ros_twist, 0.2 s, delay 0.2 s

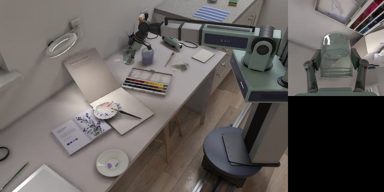R 760 -213 134, 49 13 -86, -26 97 0, 68. Base. Camera 626 1159 1056, 2 -74 -67, -100 -2 -1

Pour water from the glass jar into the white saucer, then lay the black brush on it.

twist: {linear: {x: 0.008, y: 0.242, z: -0.002}, angular: {x: -0.01, y: 0.00, z: -0.24}}
gripper: {position: 0.053}
cmd_vel: {linear: {x: 0.000, y: 0.000}, angular: {z: 0.00}}
